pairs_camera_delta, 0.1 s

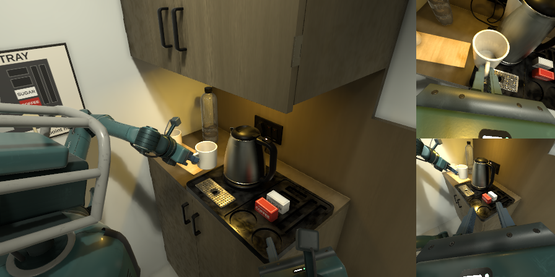R 139 183 458, 7 -17 98, 94 -33 -12, 46. L -48 67 877, 58 31 76, 67 35 -65, 9. Base. Camera 629, -5 -87 -49

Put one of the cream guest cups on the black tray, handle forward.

R: position x=+0 y=+0 z=+0 | L: position x=+23 y=+24 z=-47 rotation rx=+0.4 ry=+1.1 rz=+0.0 grip=-9
